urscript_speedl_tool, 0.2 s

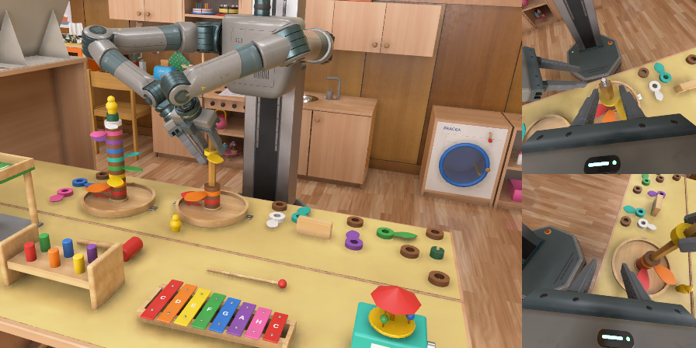R -167 509 1415, 61 79 -9, -15 0 -99, 59. L -126 430 1279, 30 79 54, 87 0 -49, 48. Base. Camera 639, 2 37 93, 100 -4 0

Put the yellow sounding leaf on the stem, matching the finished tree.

speedl(in_tool([0.000, 0.000, 0.000, 0.00, 0.00, 0.00]), a=5) # right
rq_move(138) # right
speedl(in_tool([-0.122, 0.001, 0.155, 0.00, 0.00, 0.00]), a=5) # left
rq_move(178) # left
set_base([0.000, 0.000, 0.00])
